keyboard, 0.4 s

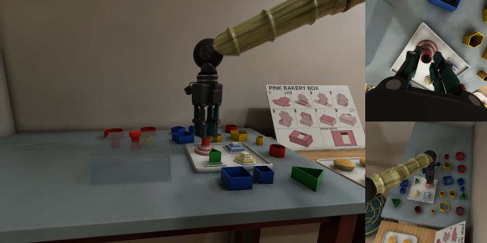R 75 157 586, 1 100 0, 86 0 50, 30. Camera 233, 0 21 98, 100 -1 0

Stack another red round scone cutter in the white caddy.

> a29 r26 w6
